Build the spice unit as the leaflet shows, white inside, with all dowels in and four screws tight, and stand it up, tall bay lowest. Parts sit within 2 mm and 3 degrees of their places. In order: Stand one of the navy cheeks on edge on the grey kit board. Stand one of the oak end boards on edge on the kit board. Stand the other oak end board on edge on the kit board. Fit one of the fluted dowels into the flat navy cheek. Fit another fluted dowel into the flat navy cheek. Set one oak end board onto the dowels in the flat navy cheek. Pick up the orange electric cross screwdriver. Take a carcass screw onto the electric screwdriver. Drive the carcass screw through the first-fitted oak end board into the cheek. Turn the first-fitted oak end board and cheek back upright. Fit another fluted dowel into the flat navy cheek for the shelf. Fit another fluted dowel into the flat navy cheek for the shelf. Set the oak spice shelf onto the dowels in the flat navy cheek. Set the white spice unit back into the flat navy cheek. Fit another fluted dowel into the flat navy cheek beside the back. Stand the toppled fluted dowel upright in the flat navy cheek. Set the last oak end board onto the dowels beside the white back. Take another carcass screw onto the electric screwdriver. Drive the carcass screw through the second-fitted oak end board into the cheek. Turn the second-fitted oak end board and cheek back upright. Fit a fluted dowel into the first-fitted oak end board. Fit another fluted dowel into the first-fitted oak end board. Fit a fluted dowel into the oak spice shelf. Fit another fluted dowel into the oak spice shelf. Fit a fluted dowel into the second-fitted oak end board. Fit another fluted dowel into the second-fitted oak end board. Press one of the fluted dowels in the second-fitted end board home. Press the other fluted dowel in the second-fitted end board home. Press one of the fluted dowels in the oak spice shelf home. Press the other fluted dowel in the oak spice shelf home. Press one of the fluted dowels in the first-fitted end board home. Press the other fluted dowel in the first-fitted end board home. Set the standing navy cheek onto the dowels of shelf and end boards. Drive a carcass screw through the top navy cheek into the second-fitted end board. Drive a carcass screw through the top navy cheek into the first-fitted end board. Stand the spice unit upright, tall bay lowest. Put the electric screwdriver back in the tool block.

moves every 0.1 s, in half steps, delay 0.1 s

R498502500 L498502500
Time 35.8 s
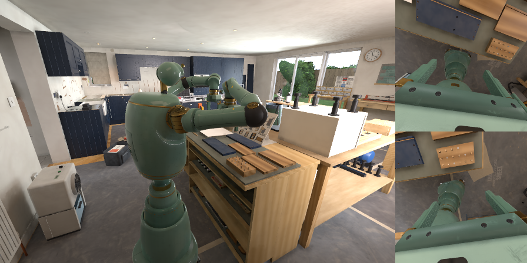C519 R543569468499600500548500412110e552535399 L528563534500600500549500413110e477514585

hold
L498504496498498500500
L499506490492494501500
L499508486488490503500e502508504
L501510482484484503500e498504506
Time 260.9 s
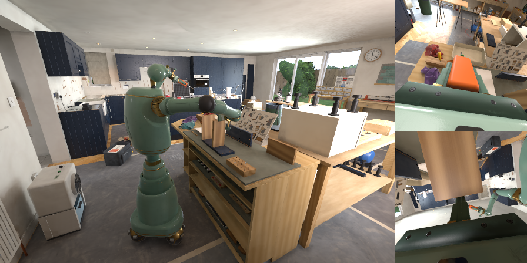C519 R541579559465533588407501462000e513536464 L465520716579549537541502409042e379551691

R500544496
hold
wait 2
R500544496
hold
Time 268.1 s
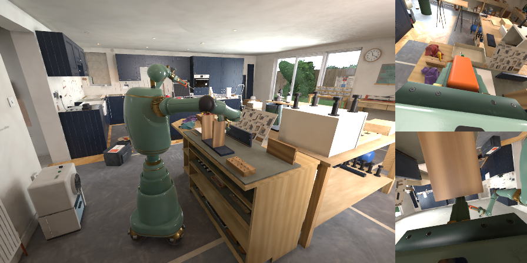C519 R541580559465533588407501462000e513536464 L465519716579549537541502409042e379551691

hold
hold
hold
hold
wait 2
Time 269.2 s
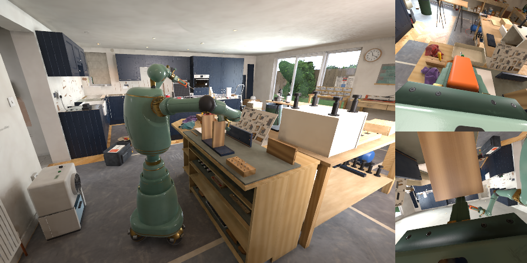C519 R541580559465533588407501462000e513536464 L465519716579549537541502409042e379551691

hold
hold
hold
hold
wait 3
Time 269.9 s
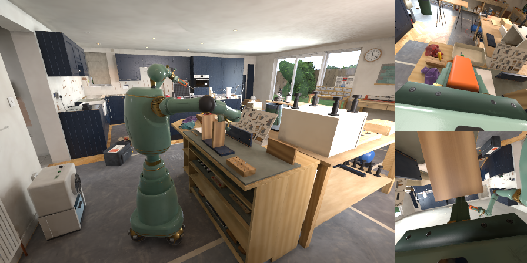C519 R541580559465533588407501462000e513536464 L465519716579549537541502409042e379551691

R500546496
hold
hold
hold
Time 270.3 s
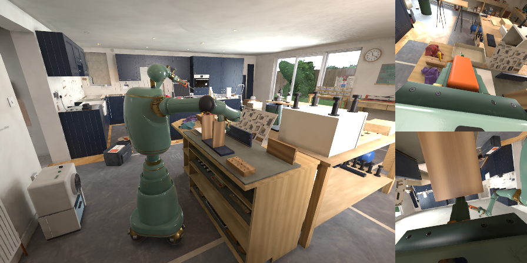C519 R541580559465533588407501462000e513536464 L465519716579549537541502409042e379551691

hold
hold
hold
hold
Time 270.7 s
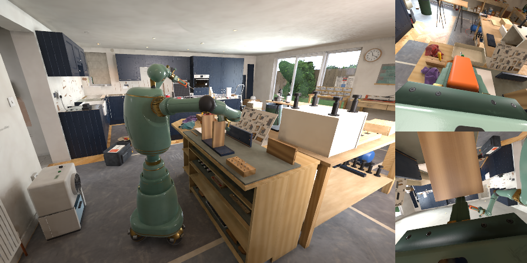C519 R541580559465533588407501462000e513536464 L465519716579549537541502409042e379551691

hold
hold
hold
hold
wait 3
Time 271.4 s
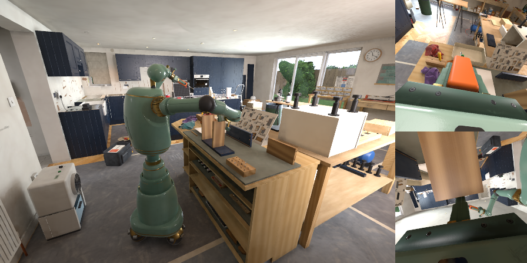C519 R541580559465533588407501462000e513536464 L465519716579549537541502409042e379551691

hold
hold
hold
hold
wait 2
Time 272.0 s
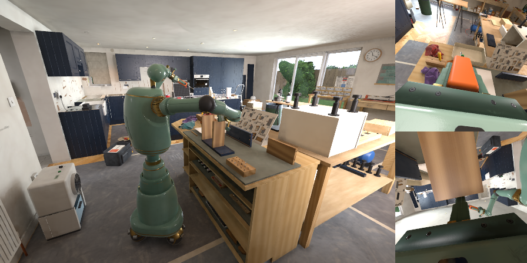C519 R541580559465533588407501462000e513536464 L465519716579549537541502409042e379551691

hold
hold
hold
hold
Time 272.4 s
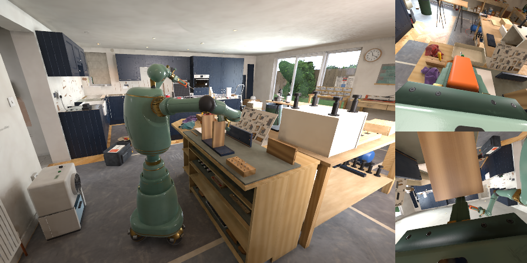C519 R541580559465533588407501462000e513536464 L465519716579549537541502409042e379551691

hold
hold
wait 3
R500544496
hold
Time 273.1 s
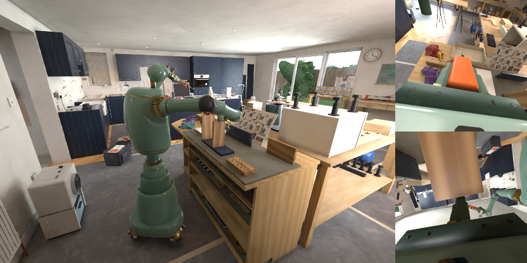C519 R541580559465533588407501462000e513536464 L465519716579549537541502409042e379551691

hold
hold
hold
hold
hold
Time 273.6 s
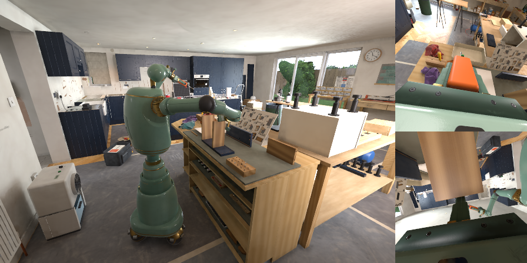C519 R541580559465533588407501462000e513536464 L465519716579549537541502409042e379551691

hold
hold
hold
hold
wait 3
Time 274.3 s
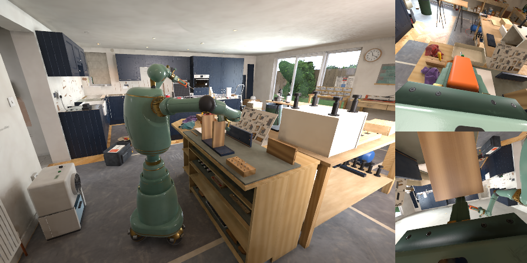C519 R541580559465533588407501462000e513536464 L465519716579549537541502409042e379551691

hold
hold
hold
hold
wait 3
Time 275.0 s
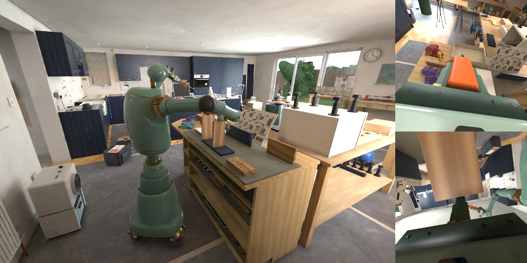C519 R541580559465533588407501462000e513536464 L465519716579549537541502409042e379551691

hold
hold
hold
hold
hold
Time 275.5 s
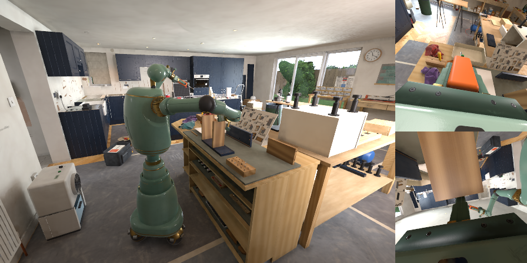C519 R541580559465533588407501462000e513536464 L465519716579549537541502409042e379551691

hold
hold
hold
hold
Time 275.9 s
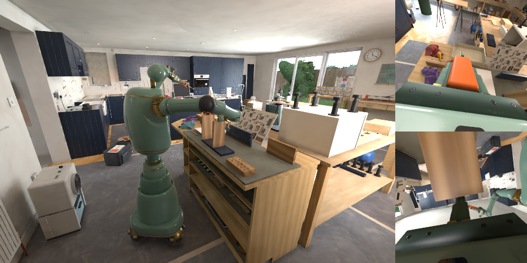C519 R541580559465533588407501462000e513536464 L465519716579549537541502409042e379551691

hold
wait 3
R500544496
hold
hold
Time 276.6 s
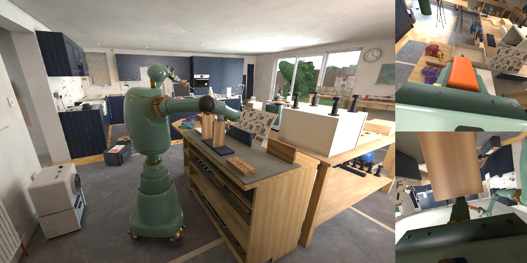C519 R541580559465533588407501462000e513536464 L465519716579549537541502409042e379551691

hold
hold
hold
hold
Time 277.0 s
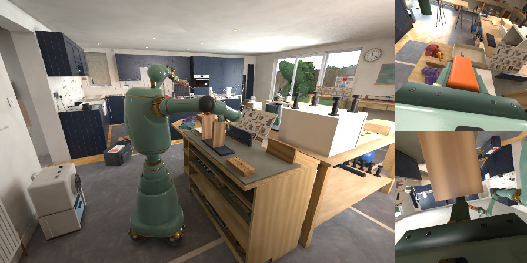C519 R541580559465533588407501462000e513536464 L465519716579549537541502409042e379551691

hold
hold
hold
hold
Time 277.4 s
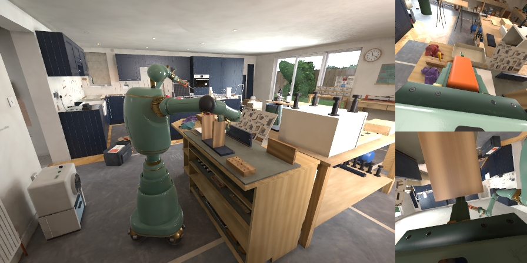C519 R541580559465533588407501462000e513536464 L465519716579549537541502409042e379551691

hold
hold
hold
hold
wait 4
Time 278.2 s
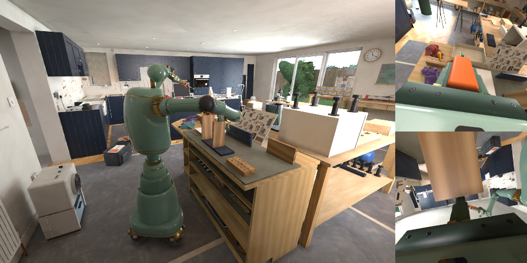C519 R541580559465533588407501462000e513536464 L465519716579549537541502409042e379551691

hold
hold
hold
hold
hold
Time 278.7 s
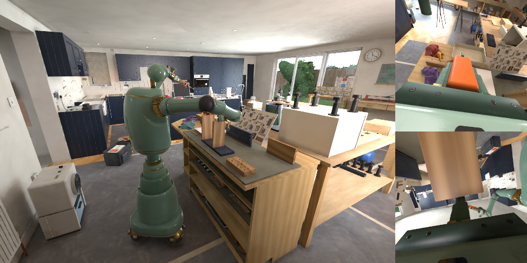C519 R541580559465533587407501462000e513536464 L465519716579549537541502409042e379551691

hold
hold
hold
hold
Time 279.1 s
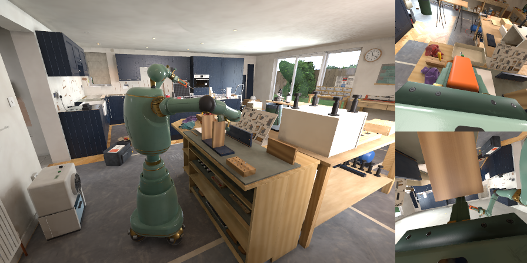C519 R541580559465533587407501462000e513536464 L465519716579549537541502409042e379551691

hold
hold
hold
hold
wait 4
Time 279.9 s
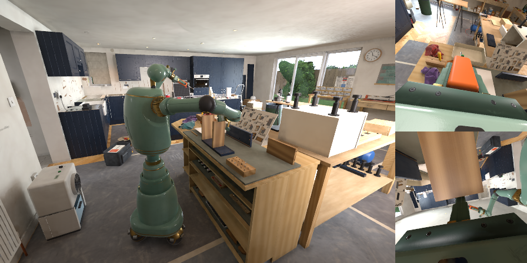C519 R541580559465533588407501462000e513536464 L465519716579549537541502409042e379551691

hold
hold
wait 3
R500544496
hold
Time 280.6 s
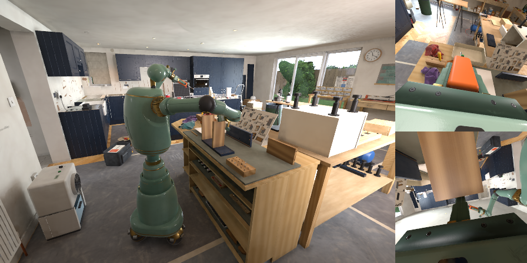C519 R541580559465533587407501462000e513536464 L465519716579549537541502409042e379551691

hold
hold
hold
hold
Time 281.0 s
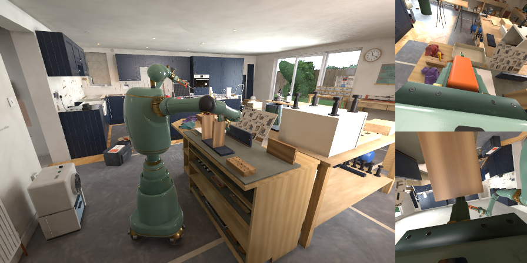C519 R541580559465533588407501462000e513536464 L465519716579549537541502409042e379551691

hold
hold
hold
hold
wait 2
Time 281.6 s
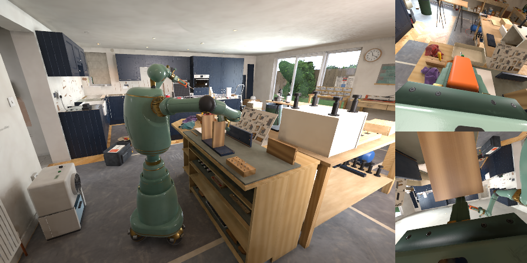C519 R541580559465533588407501462000e513536464 L465519716579549537541502409042e379551691

hold
hold
hold
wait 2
R500538496
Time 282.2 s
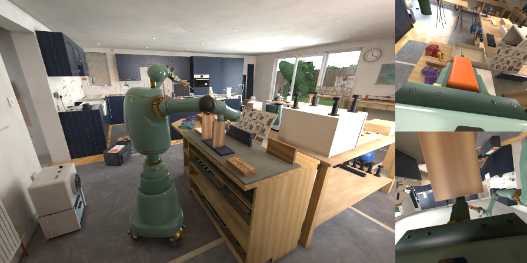C519 R541580559465533588407501462000e513536464 L465519716579549537541502409042e379551691

R500530498492500499500
R498512504494502502500
R497496508496504502500
R497494508498504502500e498484502
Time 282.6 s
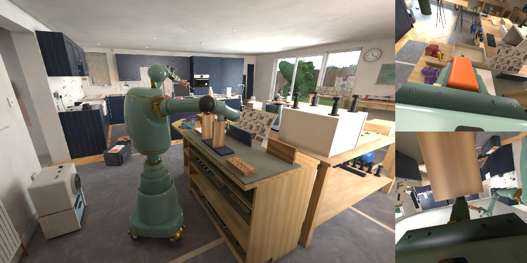C519 R541580560465534588407499463000e513536464 L466520716579549537541503409042e379551691

R498496504e500480506
R498498500500502500540e499476508
R499476512509518513540
R500448526520536527540
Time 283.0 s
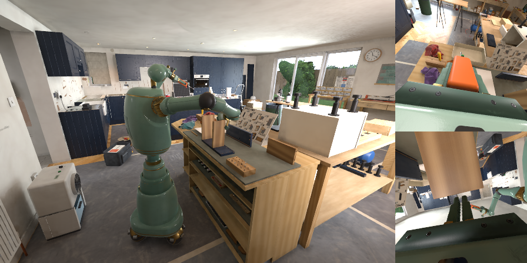C519 R541578561468532589406498467021e512532465 L466519716579549537541502409042e379550691

R501426536529554542538
R505418538535564549500
R504446524525548538500
R501476510515526521500
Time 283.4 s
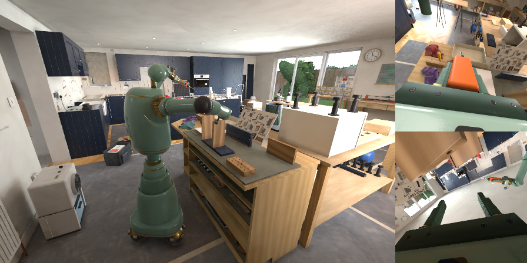C519 R542562569500507600404472502075e507535456 L466519716579549537541502409042e379550691

R502488504509514511500
R502490504507512509500
R502490504507510509500
R500492504507510509500
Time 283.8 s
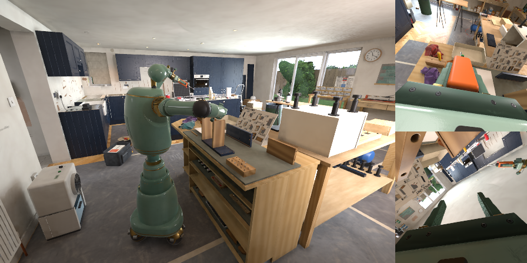C519 R542558570511501599408462511075e505539453 L466520716579549537541503409042e379550691

R502492504505512508500
R502490504505512508500
R502490504507512509500
R502490504507512509500e498526498
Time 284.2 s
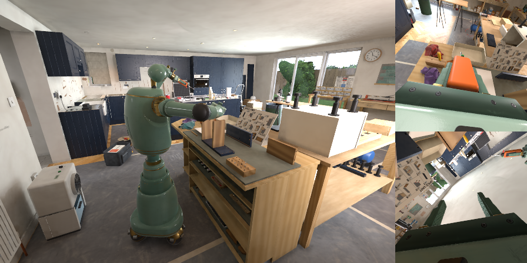C519 R543555572520498598412456517075e504543452 L466520716579549537541503409042e379550691

R502492504505510508500
R498490504508510507500
R500490502508512507500e500514500
R502490506509516513500e507492509
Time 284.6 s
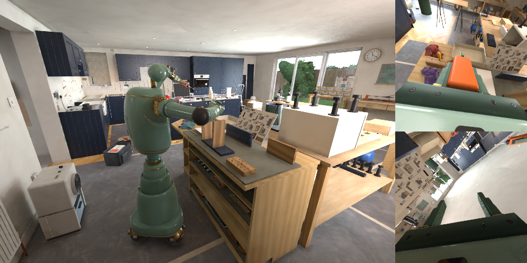C519 R543552573527494596416450521075e504548452 L466520716579549537541503409042e379550691

R503490510511522517500
R503488510513526519500
R503490508512528523500
R503490508512528523500
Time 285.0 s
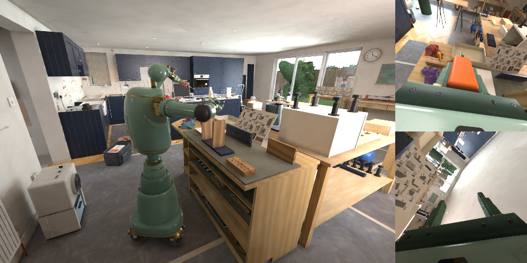C519 R543549575544490590427438529075e507545455 L466520716579549537541503409042e378550691

R505494510516532525500
R505504516524544534500e547528570
R505516518529554542500e559550602
R503526518531560546500e559562631
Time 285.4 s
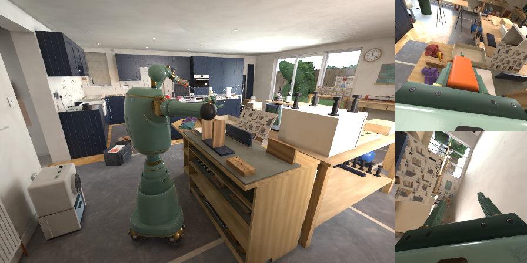C519 R544548578569492572453419535075e514545464 L466520716579549537541503409042e378550691

R501528518533560546500
R497530518535562549500
R495532518537564549500
R495530516533560542500
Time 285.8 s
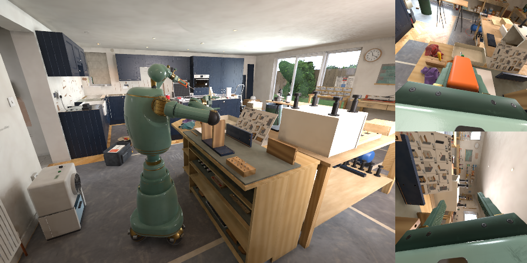C519 R545553582594509534500403524075e523561494 L466520716579549537541503409042e378550691

R495524512524544532500
R496518504515528521500
R498512498
R500508498504506500500
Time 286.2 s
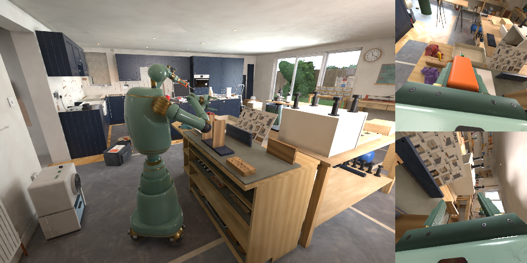C519 R544558584596527510526404507075e513583523 L466520716579549537541502409042e378550691

R500504498
hold
B499501502
B495506508
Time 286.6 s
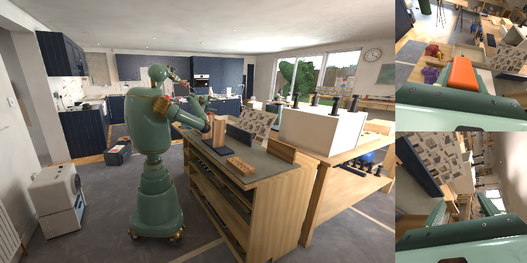C519 R544558584596526509525403506075e512584524 L466520716579549537541502409042e378550691

B490513517
R492500501500500500500 B485519526
R492500503 B480523534
B476527539
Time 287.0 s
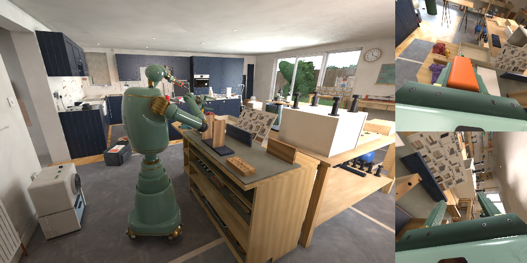C519 R534558596595526515525403507075e508585532 L449520723576549541546503411042e366550692

B475529541
B475528541
R500504498 B477527539
B480524534
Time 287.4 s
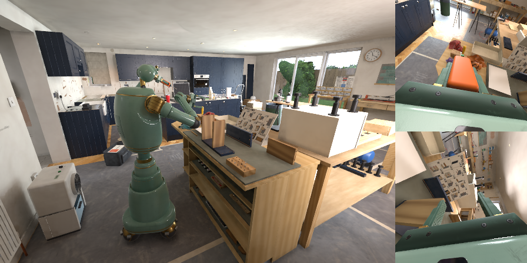C519 R513558618593526526524403510075e495585550 L412520733571549550557502418042e335550692

B484519526
B489512517
B495506509
hold
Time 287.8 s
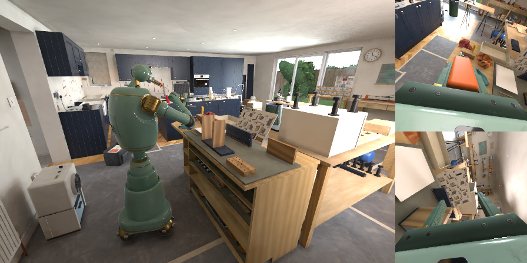C519 R499558628591526533523403512075e485585562 L390520736567549555562502422042e314550690

hold
hold
hold
hold
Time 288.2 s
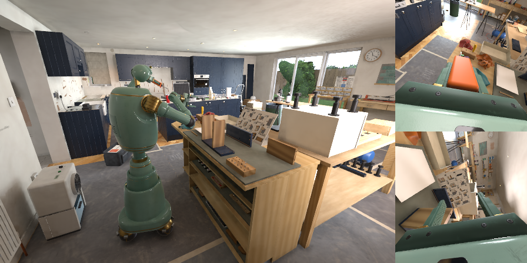C519 R500558628591526533523403512075e485585563 L391520736567549555563502422042e313550690

hold
hold
hold
hold
R500518498
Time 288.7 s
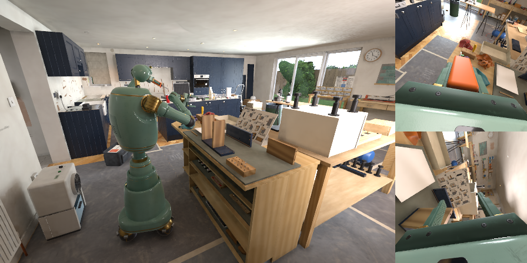C519 R500558628591526533523403512075e485585562 L391520736567549555563503422042e313550690

R502536498e499516484
R502562498
R502584498502500500500
R502598496
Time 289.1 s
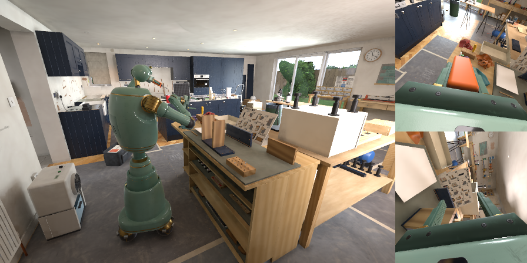C519 R500565628591526533523403512075e485587559 L391520736567549555563502422042e313550690

R502604496502500502500e511508459
R502604498
R504604498
R502606498500498502500
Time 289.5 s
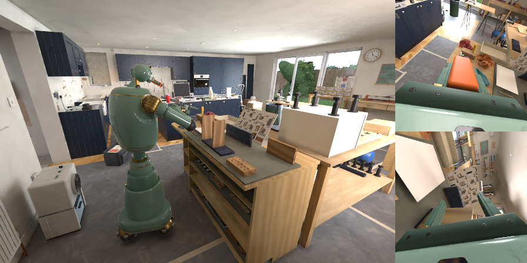C519 R501586628591525533523403510075e487590550 L391520736567549555563503422042e313550690

R502606498502498502500e499510482
R502600496e499508488
R502592496e494510494
R500568498
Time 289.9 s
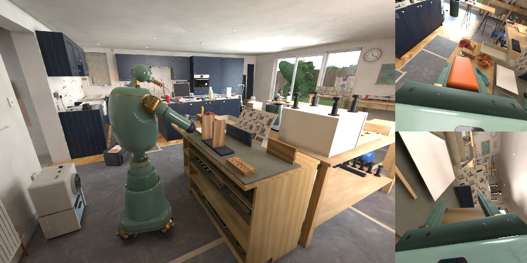C519 R501609628591525534524403510075e486592546 L391520736567549555563503422042e313550690

R500546500
R500526500
hold
hold
